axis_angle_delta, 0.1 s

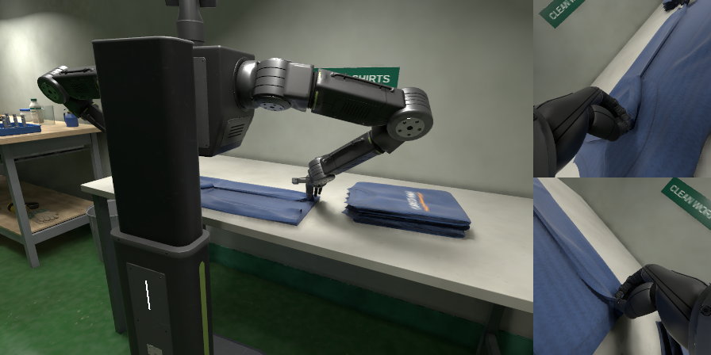R 399 -224 32, 29 11 -95, 89 34 31, 0, tips 14 37 102, 17 49 105, 3 47 104, -11 45 102, -23 47 92. L 292 280 44, 17 -8 -98, -89 41 -19, 0, tips 14 -36 102, 18 -48 105, 4 -48 104, -10 -44 102, -23 -46 92. Base. Camera -581 -462 408, 88 37 -30, 39 -92 1

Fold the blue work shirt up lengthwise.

right position: -0.5 0.1 -0.3; rotation: 0.49 -0.87 0.00 0.9; gripper: 0.0; thumb: 0.0 0.5 -0.2; index: 0.0 -0.5 -0.2; middle: 0.0 0.0 0.0; ring: 0.0 0.0 0.0; little: 0.0 0.1 0.0
left position: -0.3 0.1 -0.5; rotation: -0.40 -0.92 0.00 3.6; thumb: 0.0 -0.6 -0.2; index: 0.0 0.5 -0.1; middle: 0.0 0.2 -0.1; ring: 0.0 -0.1 0.0; little: 0.0 0.0 0.0
base: 0.0 0.0 0.0
